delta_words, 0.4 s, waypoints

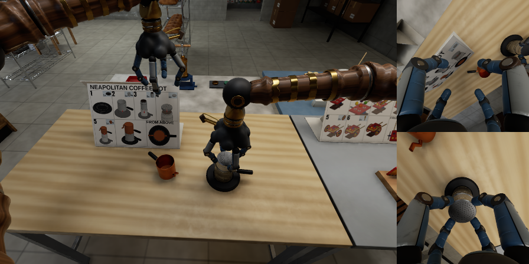R 106 548 418, 0 100 0, 98 0 20, 64, tips 0 -43 178, 41 1 178, 1 41 179, -42 1 178. L -144 349 629, 0 100 0, 100 0 -5, 100, tips 0 60 179, 59 0 179, 0 -59 179, -59 0 179. Base. Camera 681, 0 70 71, 100 0 0

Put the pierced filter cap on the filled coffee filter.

R up 9 near 2 tipaway 0 open 6t500497500i503500501m499504500r497500500 L right 0 tipaway 0 open 1t500500500i500500500m500500500r500500500 B500500500
